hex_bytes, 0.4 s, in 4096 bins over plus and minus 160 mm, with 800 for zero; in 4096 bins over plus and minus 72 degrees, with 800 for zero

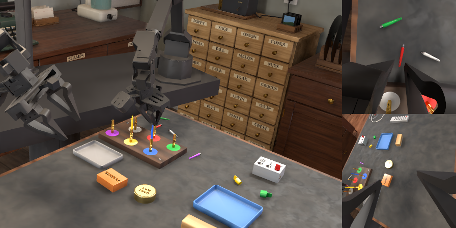R -163 395 747, 64 77 1, -17 15 -97, 66. L 0 571 1153, 19 96 19, 69 1 -73, 19. Camera 597, 4 42 90, 100 -10 0

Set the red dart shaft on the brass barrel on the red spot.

80080080080080080000087682B8B27F67F97E3B56
